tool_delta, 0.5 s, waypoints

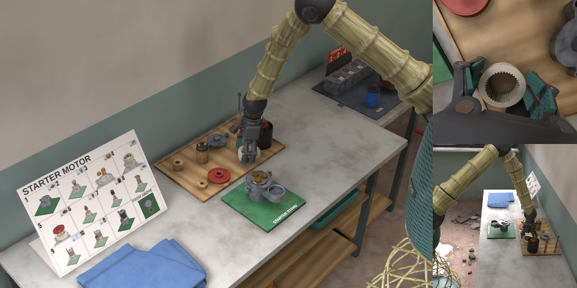R 105 1329 1623, -12 99 -2, -18 -1 98, 83. Camera 1358, 0 62 78, 100 0 0

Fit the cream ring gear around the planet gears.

R509475443500500500491
